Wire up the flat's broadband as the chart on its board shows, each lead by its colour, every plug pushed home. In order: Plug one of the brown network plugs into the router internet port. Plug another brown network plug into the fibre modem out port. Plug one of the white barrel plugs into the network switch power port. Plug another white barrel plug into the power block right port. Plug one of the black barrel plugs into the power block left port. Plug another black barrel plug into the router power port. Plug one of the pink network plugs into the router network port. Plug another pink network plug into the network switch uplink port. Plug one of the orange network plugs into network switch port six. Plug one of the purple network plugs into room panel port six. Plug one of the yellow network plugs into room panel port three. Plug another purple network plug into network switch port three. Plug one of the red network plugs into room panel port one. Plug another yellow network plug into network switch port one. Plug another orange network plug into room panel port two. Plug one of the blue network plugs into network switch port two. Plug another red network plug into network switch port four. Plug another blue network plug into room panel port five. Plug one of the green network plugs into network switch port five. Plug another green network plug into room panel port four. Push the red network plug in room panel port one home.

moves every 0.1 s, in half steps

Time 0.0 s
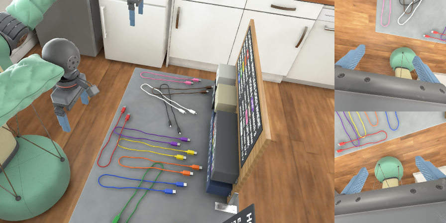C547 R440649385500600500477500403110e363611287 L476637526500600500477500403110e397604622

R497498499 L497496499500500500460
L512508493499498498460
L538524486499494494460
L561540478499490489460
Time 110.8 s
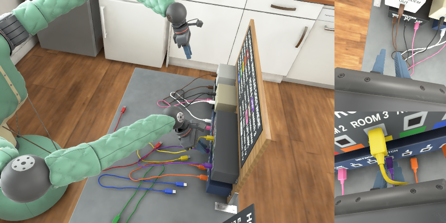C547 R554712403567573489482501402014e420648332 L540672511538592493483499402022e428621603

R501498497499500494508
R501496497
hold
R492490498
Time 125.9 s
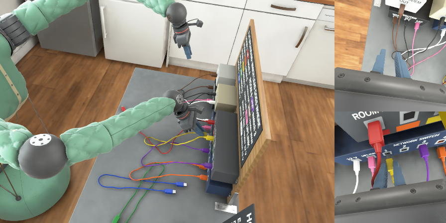C547 R554711424567573489483500401014e426643345 L540672511538592493483499402022e428621604

hold
hold
hold
hold
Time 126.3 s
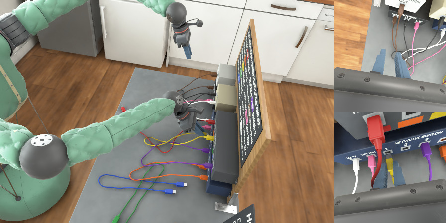C547 R555712424567573489483500401014e426644346 L540672511539592493483500402022e428621604

hold
R499496498
R502496499501498497500
R504496498
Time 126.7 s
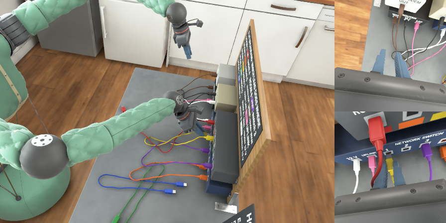C547 R555712425568573489483501401014e426644346 L540672511539592493483499402022e428621604

R507496496501498497500
R510496497
R510496497
R508496498
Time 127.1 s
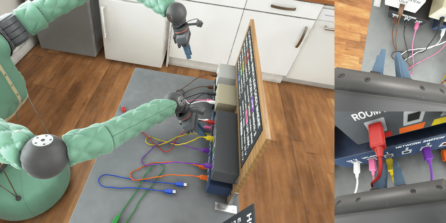C547 R557712424568572490484501401014e426645346 L540672511539592493483500402022e428621604

R511496496
R514496497
R514496497
R518496495
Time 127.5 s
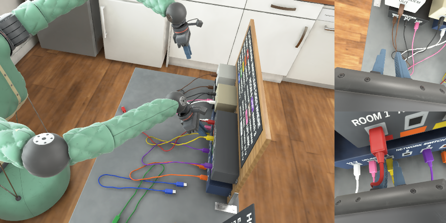C547 R558711424567573490484501401014e427645347 L540672511539592493483500402022e428621604

R520496496
R519498494
hold
hold
hold
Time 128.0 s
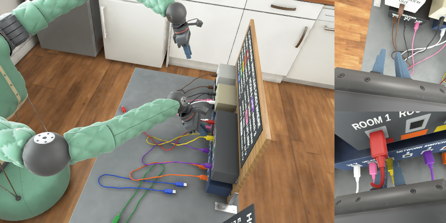C547 R559711424567573490484501401014e427646348 L540672511539592493483499402022e428621603

R507496496
R501496497500500496510
R499496498500500496508
hold
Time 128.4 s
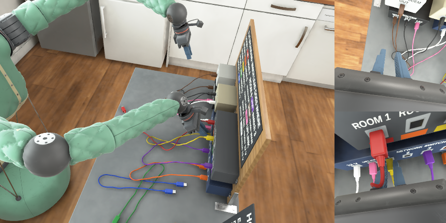C547 R559712424568573490484501401015e427645348 L540673511538592493483499402022e428621604

hold
R494492501
R480466502e499488503
R470436503500502500500e494468497
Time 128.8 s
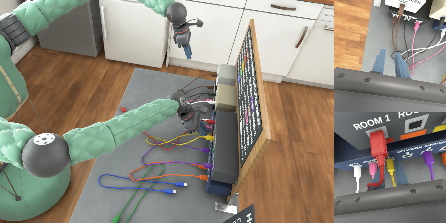C547 R558710424569572490484501401022e427644347 L540672511538592493483499402022e428621604

R474404503501504502500
R484392500
R490392482501504502500
R485402460499506503500
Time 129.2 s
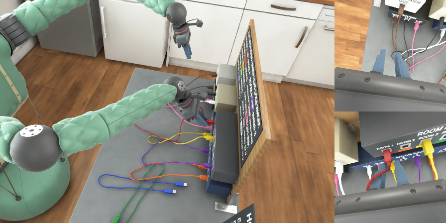C547 R555691423567573488482501402023e424633344 L540672511538592493483499402022e428621604

R476434431499506503500
R465460403501506502500
R459470376502506499500
R455476360500508500500 L490488494502500499500
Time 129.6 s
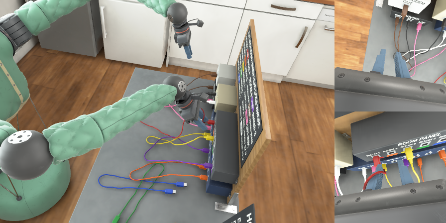C547 R552687415565575489481502402034e419630334 L541673513538592493484499401022e426621605

R490490494502500499500 L488486491502500499500 B500500500
R494486515499500498477
hold
hold
